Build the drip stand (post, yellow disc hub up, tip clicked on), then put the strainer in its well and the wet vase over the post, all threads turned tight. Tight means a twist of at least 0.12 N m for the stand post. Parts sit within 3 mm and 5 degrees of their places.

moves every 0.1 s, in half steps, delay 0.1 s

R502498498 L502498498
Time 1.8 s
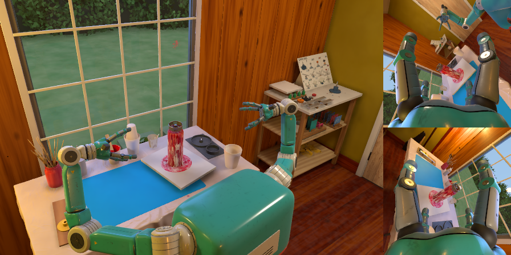C530 R577666574403520490488494599126t500427623i572500623m500572623r428500623e635726564 L446662502586510550549514414126t500573623i573500623m500427623r427500623e415718440

R502494498 L502494498
R502488498e500492498 L500488498e500490500
R500480498e500484498 L500480498e502482498
R500474498e502476496 L502472496e502474496
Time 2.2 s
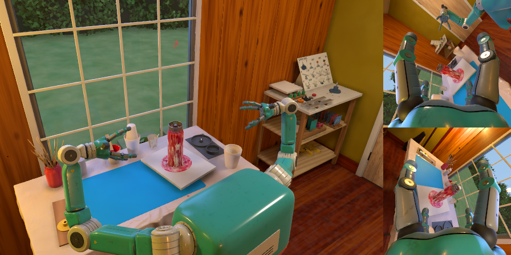C530 R577665574403520490488494599126t500427623i572500623m500572623r428500623e635725564 L446660502586510550549514414126t500573623i573500623m500427623r427500623e415717440

R502466498e502470496 L502466498e502468496
R502458498e502462496 L502458498e502460498
R502452498e502456498 L502452498e504454498
R502446498e502450498 L502446498e502448500
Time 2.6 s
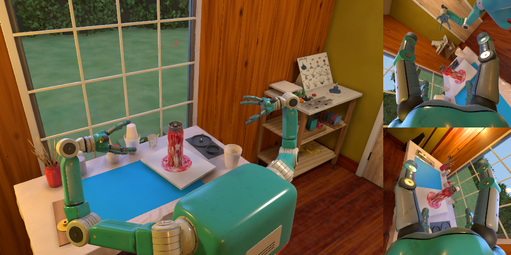C530 R577657574403521490488494599126t500427623i572500623m500572623r428500623e635718564 L446652502586510550549514414126t500573623i573500623m500427623r427500623e415709440

R500448498e502452498 L500448498e502450500
R500456498e502460496 L500456498e502458498
R502460498e500464496 L502460500e502460498
R502458498e500462496 L502458500e502460498
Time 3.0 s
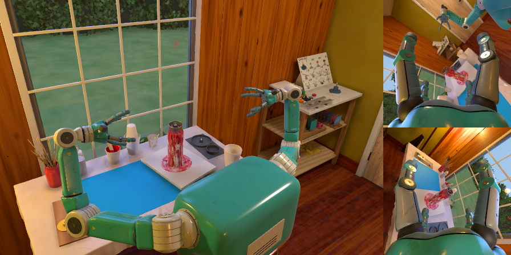C530 R577646573403521490488494599126t500427623i572500623m500572623r428500623e636707563 L446642501586510550549514414126t500573623i573500623m500427623r427500623e416699439

R500456498e500460498 L500456498e502458498
R500458498e502462496 L500460498e502462498
R502460500e502464496 L500462498e502462498
R502460500e500462498 L502458498e502460498
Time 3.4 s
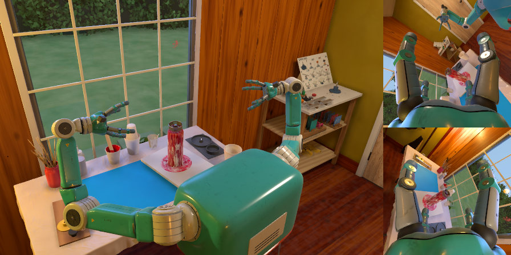C530 R577637573403521490488494599126t500427623i572500623m500572623r428500623e636698563 L446633502586510550549514414126t500573623i573500623m500427623r427500623e416689439

R500458498e500462498 L502456498e502460498
R500460498e500464496 L500458498e502460498
R500458498e502462496 L500458500e502460498
R502458498e502460498 L502458500e502460498
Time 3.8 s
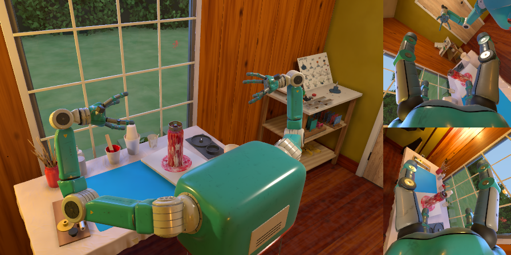C530 R577629574403521490488494599126t500427623i572500623m500572623r428500623e636689562 L446624502586510550549514414126t500573623i573500623m500427623r427500623e417680439

R502458500e500462498 L502460498e502462498
R500456500e500460498 L500458498e502460498
R500454498e502458498 L500454498e500456498
R502454498e502458498 L500454498e500456498
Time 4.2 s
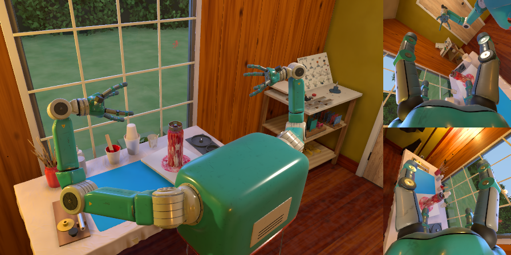C530 R577620574403521490488494599126t500427623i572500623m500572623r428500623e636680562 L446615502586510550549514414126t500573623i573500623m500427623r427500623e417671438

R502456498e502460498 L502454498e500458498
R500460498e500464498 L502460500e500462498
R500460498e500464498 L500462500e500464498
R500460498e502462498 L500460498e502462500
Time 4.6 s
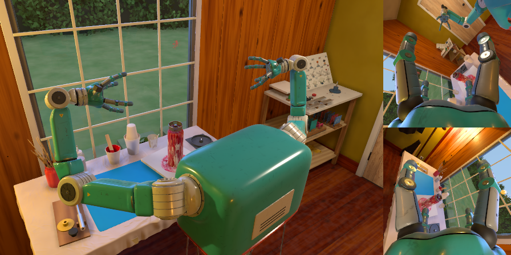C530 R577611574403521490488494599126t500427623i572500623m500572623r428500623e637671562 L446606502586510550549514414126t500573623i573500623m500427623r427500623e417662438

R502458498e502460498 L502456498e500460500
R502460498e500462498 L502458498e500462498
R502458500e500460498 L500458498e500460498
R500456500e502458498 L500456498e500458498
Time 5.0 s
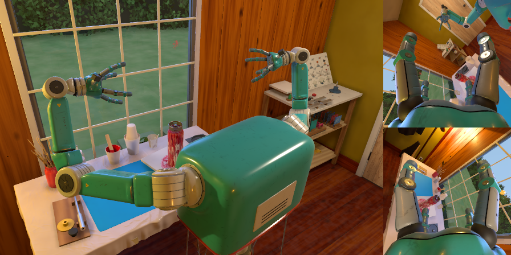C530 R577602574403521490488494599126t500427623i572500623m500572623r428500623e637662561 L446598502586510550549514414126t500573623i573500623m500427623r427500623e417653438

R500454498e502458498 L502454498e500458500
R502458498e502462498 L502458498e500460498
R502466498e500468496 L502466498e500468496
R500474498e500476496 L500474498e500474496
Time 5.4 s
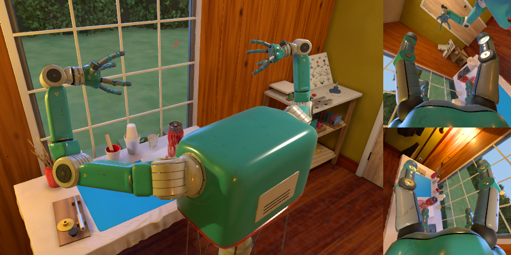C530 R577593574403521490488494599126t500427623i572500623m500572623r428500623e637653561 L446589502586510550549514414126t500573623i573500623m500427623r427500623e417643438

R500480498e502484498 L500480498e502484496
R502488498
L502494500
hold
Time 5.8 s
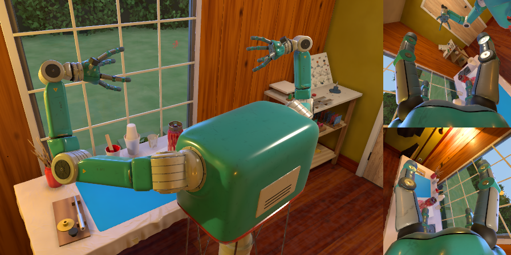C530 R577590574403521490488494599126t500427623i572500623m500572623r428500623e638649560 L446586502586510550549514414126t500573623i573500623m500427623r427500623e418639437

hold
hold
B501500502
B502500508
B503500518
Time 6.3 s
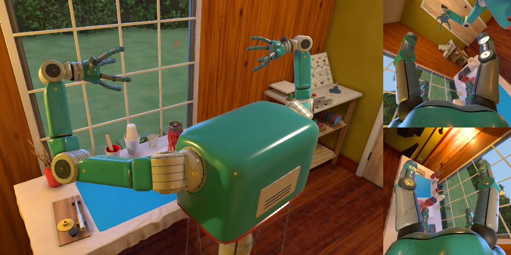C530 R577590574403521490488494599126t500427623i572500623m500572623r428500623e637649561 L446586502586510550549514414126t500573623i573500623m500427623r427500623e417639437

B506500528
R500496498 L500496494 B508501535
B509503542
R496498502 B511504548
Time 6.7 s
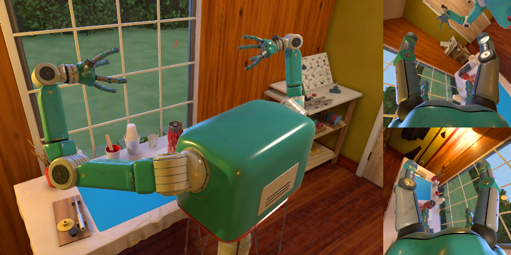C530 R567590578404521483481494598126t500427623i572500623m500572623r428500623e628649569 L441585496582510557555514418126t500573623i573500623m500427623r427500623e417639430

B513505553
R498498498 L498498498 B514507555
B515509556
B517510557
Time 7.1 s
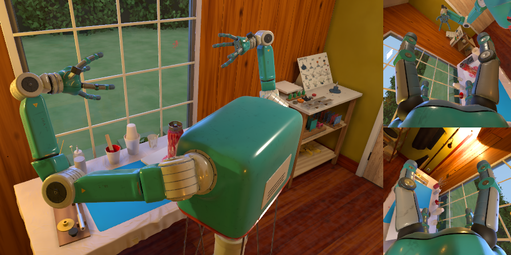C530 R539590584409521465463494593126t500427623i572500623m500572623r428500623e601649587 L431586480570510571569514429126t500573623i573500623m500427623r427500623e420639411

B518512557
B519515558
B520517559
B521519559
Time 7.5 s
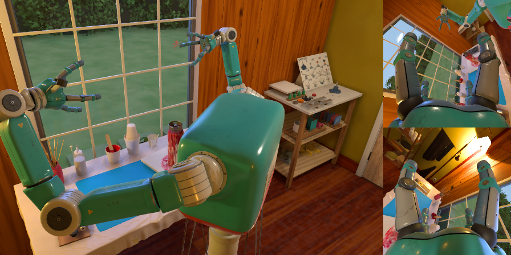C530 R503590584419521445442494581126t500427623i572500623m500572623r428500623e563649602 L422586458552510585584514447126t500573623i573500623m500427623r427500623e428639388

B521521559
B521523559
B521525557
B520527553
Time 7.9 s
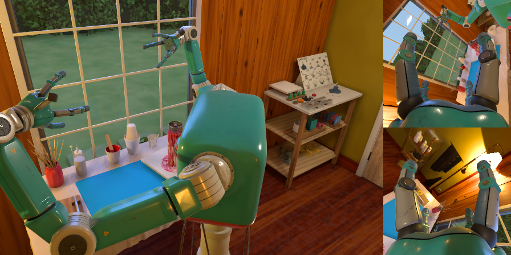C530 R466590577435521427425494565126t500427623i572500623m500572623r428500623e520649608 L418586435530510595594514469126t500573623i573500623m500427623r427500623e440639369

B519530549
B517532545
B515534540
B514536533
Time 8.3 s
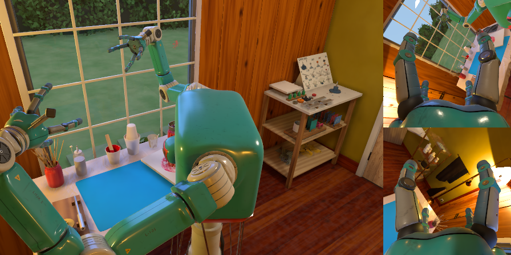C530 R434590563452521415412494547126t500427623i572500623m500572623r428500623e480649605 L417586414508510599599514490126t500573623i573500623m500427623r427500623e454639354

B512537526
B509539520
R504496500 B507540511
B505542503
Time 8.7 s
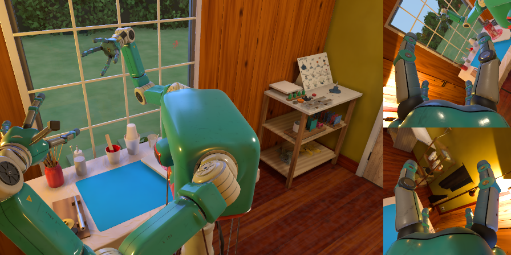C530 R414590549465521408406494534126t500427623i572500623m500572623r428500623e453649598 L419586400494510599599514505126t500573623i573500623m500427623r427500623e465639346

B502543495
L504496502 B500544487
hold
R506498502
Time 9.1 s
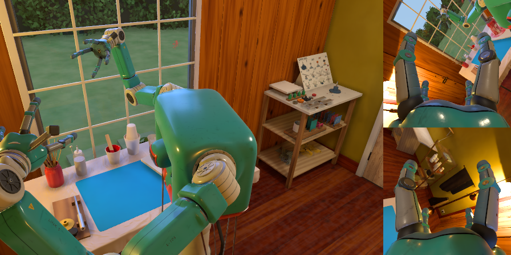C530 R408590545469521407405494530126t500427623i572500623m500572623r428500623e446649595 L419586396490510599599514508126t500573623i573500623m500427623r427500623e466639344

hold
hold
hold
hold
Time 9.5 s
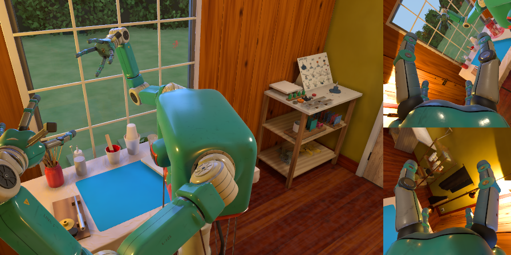C530 R411590548466521408406494533126t500427623i572500623m500572623r428500623e449649597 L418586399493510599599514506126t500573623i573500623m500427623r427500623e463639345

hold
hold
hold
R496482498483500485500t500506500i494500500m500494500r506500500 B500500500
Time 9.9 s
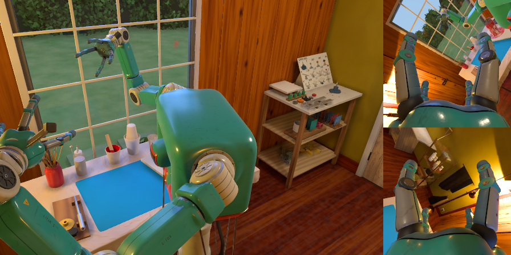C530 R411590548467521408406494533126t500427623i572500623m500572623r428500623e449649597 L418586399493510599599514506126t500573623i573500623m500427623r427500623e463639345

R490466494465500468500t500512500i488500500m500488500r512500500
R482456493452496456500
R479448487442490445500t500509499i490500499m500490499r510500499 L504498498
R483444487441484439500t500506500i490500500m500490500r510500500
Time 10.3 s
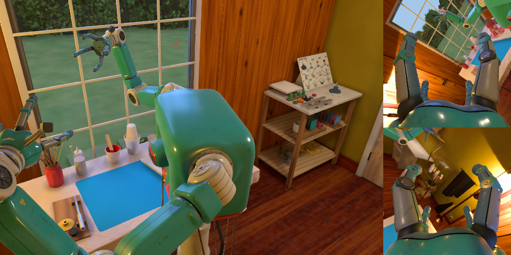C530 R407584547470506405407521530111t500438623i562500624m500562624r438500624e447649596 L416586399493510599599514506126t500573623i573500623m500427623r427500623e462639345

R480448497441482439500t500506500i489500500m500489500r511500500 L506496500
R472456507441482437500t500506500i488500500m500488500r512500500 L498498504
R468462509443484435500t500506500i489500500m500489500r511500500
R467464511445482435500t500507500i489500500m500489500r511500500
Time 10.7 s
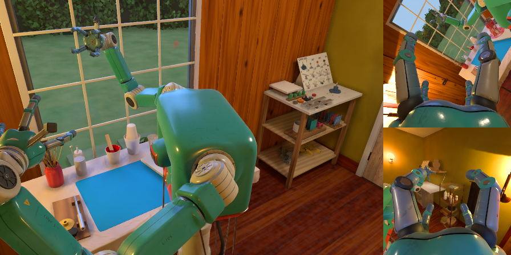C530 R402572546478474406427569498092t500445623i551500623m500551623r449500623e444652592 L418586399493510599599514506126t500573623i573500623m500427623r427500623e463639345

R469468517445480439500t500508500i488500500m500488500r512500500 L506496498
R465474522441474441500t500508500i488500500m500488500r512500500
R459482524441470443500t500509500i495500500m500495500r505500500
R455492524443472439500t500511500i495500500m500495500r505500500
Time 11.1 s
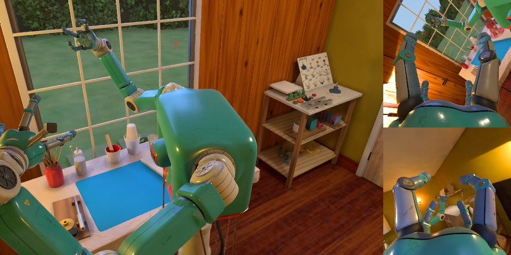C530 R394565549474447419470584455070t500454623i538500623m500538623r462500623e445656590 L418585398492510599599514506126t500573623i573500623m500427623r427500623e463639345

R457502526447476438500t500512500i496500500m500496500r504500500
R459512530445476439500t500507499i486500497m500486497r514500497 L504496502
R457520532441472443500t500503500i498500500m500498500r502500500
R451528532436470451500t500507498i491500497m500491497r509500497
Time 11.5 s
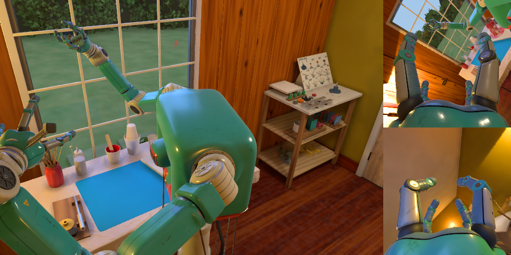C530 R384565555460431439518559421051t500466623i531500623m500531623r469500623e449660592 L418586398492510599599514506126t500573623i573500623m500427623r427500623e463639345

R447538530434468455500t500502500i505500501m500505501r495500501
R449552528436468453500
R455564528440468447500t500498501
R459578526438470447500
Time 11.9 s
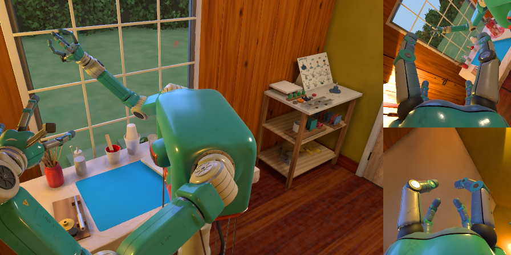C530 R371574562445425463552504414046t500470622i529500623m500529623r471500623e452665590 L417586398492510599599514506126t500573623i573500623m500427623r427500623e463639345

R459586522434474451500i501500500m500501500r499500500
R459590514432478459500
R463592510430482463500
R472596507434484465500
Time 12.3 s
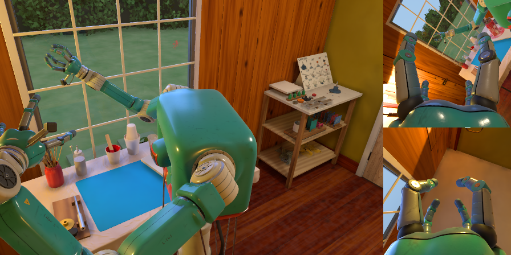C530 R361593568424437484558445440050t500468623i532500623m500532623r468500623e458672589 L418585399492510599599514506126t500573623i573500623m500427623r427500623e463639345

R480594505440484465500
R486598499444484465500
R488600493447486468500e523534473
R490598492447490470500e522536465
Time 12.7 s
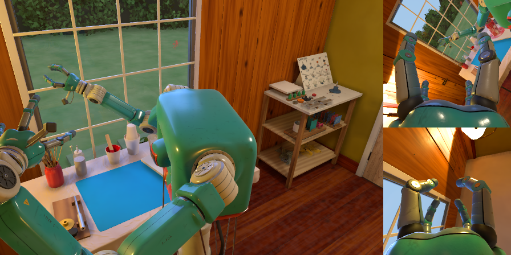C530 R355616569410456500543412482050t500468623i532500623m500532623r468500623e461682581 L418585399492510599599514506126t500573623i573500623m500427623r427500623e463639345

R494596490447492472500e518540455
R499598488447496474500e519542445
R501598486447498476500
R503596482447498476500
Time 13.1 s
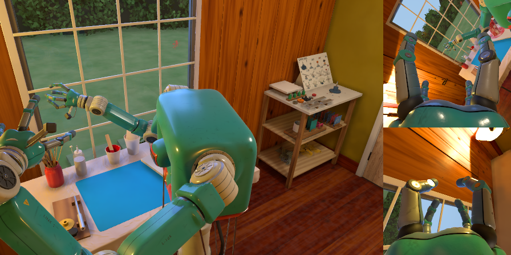C530 R353640567403479507522405523050t500468623i532500623m500532623r468500623e466691571 L418586399492510599599514506126t500573623i573500623m500427623r427500623e463639345

R507596478449500474500
R513594475451498474500
R517594473453498474500
R519594471455500474500
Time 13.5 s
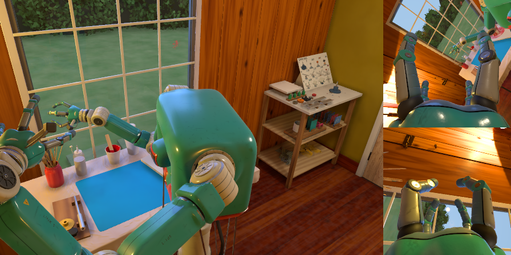C530 R354662562400502510504419559050t500468623i532500623m500532623r468500623e471698557 L417586398492510599599514506126t500573623i573500623m500427623r427500623e463639345

R521592469455502474500
R524592467457504474500
R524592465459506474500
R526588463459508474500e522508449
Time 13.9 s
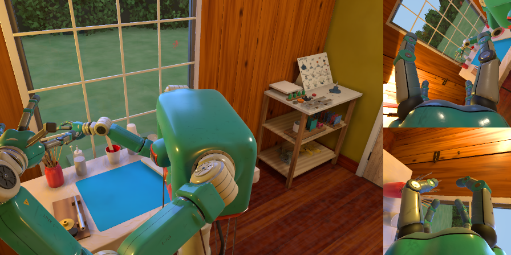C530 R358685555403524506491444583050t500468623i532500623m500532623r468500623e476702546 L418586398492510599599514506126t500573623i573500623m500427623r427500623e463639345

R530586461459510474500
R534586459459508472500
R538582458457508472500
R540578456457508474500
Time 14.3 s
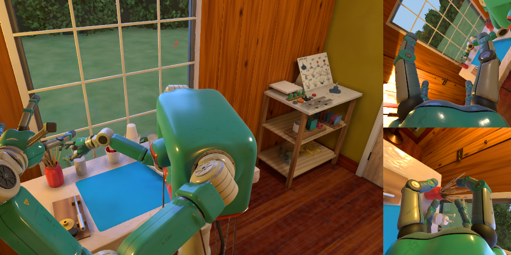C530 R365706546411545501489475596050t500468623i532500623m500532623r468500623e481703534 L418586398492510599599514506126t500573623i573500623m500427623r427500623e463639345

R542578454457506472500
R546576452459506470500
R548574450461508470500e521498469
R548570448465510468500e522502491
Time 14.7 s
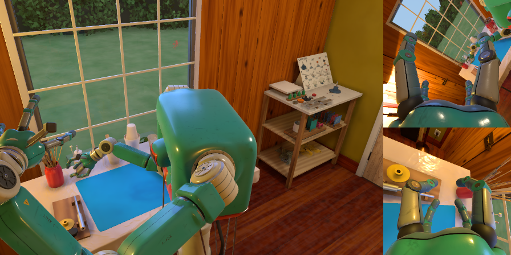C530 R374724535422562488492510599050t500468623i532500623m500532623r468500623e486703525 L418586399492510599599514506126t500573623i573500623m500427623r427500623e463639345

R548570448469512467500e524504507
R550572450473514467500e522502509
R548570450475516467500e516500499
R540558458481514471500e508500494
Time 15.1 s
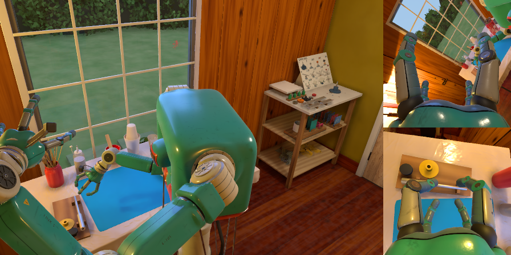C530 R386741524437575478507533594050t500468623i532500623m500532623r468500623e491703524 L418585399492510599599514506126t500573623i573500623m500427623r427500623e463639345

R529542469487510479500e504500502
R517520483494506490500e504500508
R506504496498502496500e500500506
hold
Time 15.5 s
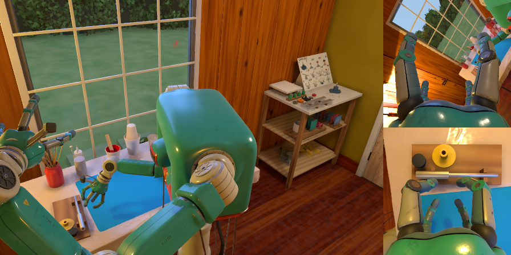C530 R392751517448582475521540589050t500468623i532500623m500532623r468500623e493703524 L417585398492510599599514506126t500573623i573500623m500427623r427500623e463639345

hold
hold
hold
hold
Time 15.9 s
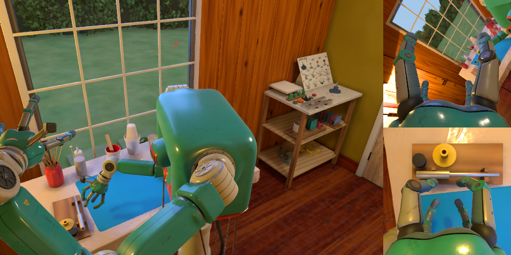C530 R392752517449582475521541589050t500468623i532500623m500532623r468500623e493703525 L418586398492510599599514506126t500573623i573500623m500427623r427500623e463639345

R502494502
hold
hold
hold
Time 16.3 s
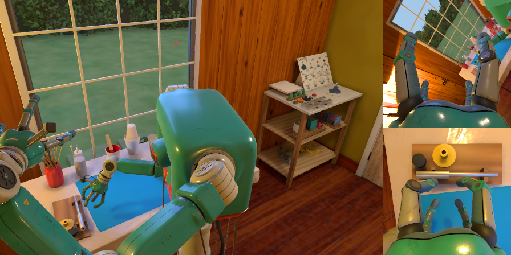C530 R392751517449582475521541589050t500468623i532500623m500532623r468500623e493703525 L418586399492510599599514506126t500573623i573500623m500427623r427500623e463639345

R486508493
R472520489
R467534486
R467544484
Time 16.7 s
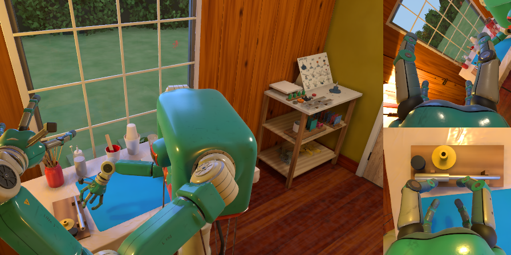C530 R389753516449582475521541589050t500468623i532500623m500532623r468500623e490703524 L418585399492510599599514506126t500573623i573500623m500427623r427500623e463639345

R471542485
R477536487
R484526491
R490516496
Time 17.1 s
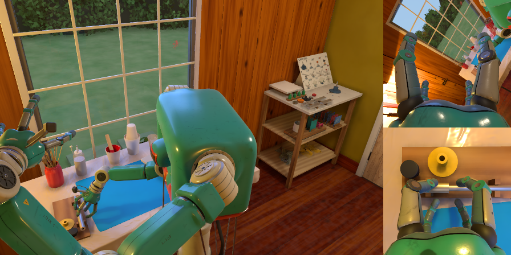C530 R383763512449582475521541589050t500468623i532500623m500532623r468500623e481702525 L418586399492510599599514506126t500573623i573500623m500427623r427500623e463639345

R496506498
hold
hold
hold
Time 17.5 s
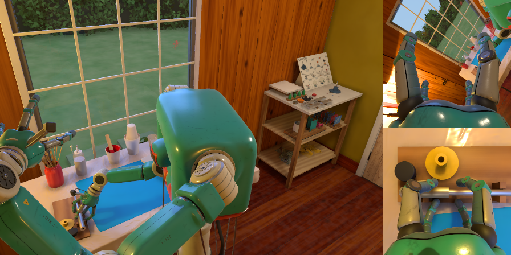C530 R381766512448582475521541589050t500468623i532500623m500532623r468500623e479702525 L417586399493510599599514506126t500573623i573500623m500427623r427500623e463639345

hold
hold
R502498498
hold
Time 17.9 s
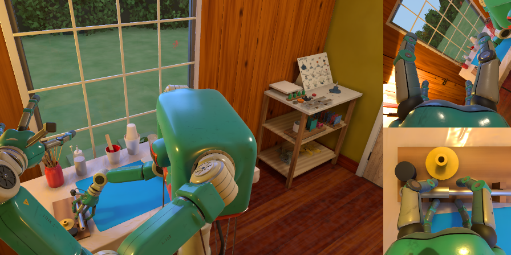C530 R381765512448582475521541589050t500468623i532500623m500532623r468500623e479702525 L417586399493510599599514506126t500573623i573500623m500427623r427500623e463639345

hold
hold
Rt500505500i495500500m500495500r505500500
hold
